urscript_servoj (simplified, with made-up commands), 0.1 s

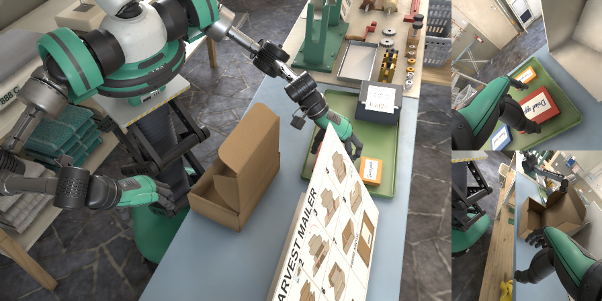R joints 50 66 -26 102 -72 93 122, 443 -284 124, -1 0 -100, 3 100 0, 70, tips 15 4 124, 21 90 125, 4 89 125, -13 90 122, -28 92 108. L joints 54 29 -38 95 18 -94 56, 612 199 40, 0 0 -100, -90 -43 0, 89, tips 15 3 125, 23 -98 127, 6 -103 125, -10 -40 66, -21 -39 59. Torso joints 224. Base. Camera 938 -422 784, -54 42 -73, 68 72 -9
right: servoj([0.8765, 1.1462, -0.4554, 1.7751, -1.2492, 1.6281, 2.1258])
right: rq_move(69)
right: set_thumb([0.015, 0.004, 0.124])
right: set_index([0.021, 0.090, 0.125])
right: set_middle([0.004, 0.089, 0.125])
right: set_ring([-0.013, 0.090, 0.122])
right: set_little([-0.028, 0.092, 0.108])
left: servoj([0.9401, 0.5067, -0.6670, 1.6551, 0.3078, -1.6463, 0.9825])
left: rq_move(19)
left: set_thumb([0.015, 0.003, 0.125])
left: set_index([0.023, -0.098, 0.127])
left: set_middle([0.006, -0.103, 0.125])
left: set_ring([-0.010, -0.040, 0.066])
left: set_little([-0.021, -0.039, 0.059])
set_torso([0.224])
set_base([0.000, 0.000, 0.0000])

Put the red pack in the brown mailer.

right: rq_move(68)
right: set_thumb([0.015, 0.005, 0.124])
left: servoj([0.9088, 0.5102, -0.6737, 1.6489, 0.2917, -1.6116, 0.9934])
left: rq_move(31)
left: set_thumb([0.015, -0.002, 0.126])
left: set_index([0.024, -0.100, 0.125])
left: set_middle([0.006, -0.099, 0.125])
left: set_ring([-0.010, -0.040, 0.065])
left: set_little([-0.021, -0.039, 0.058])
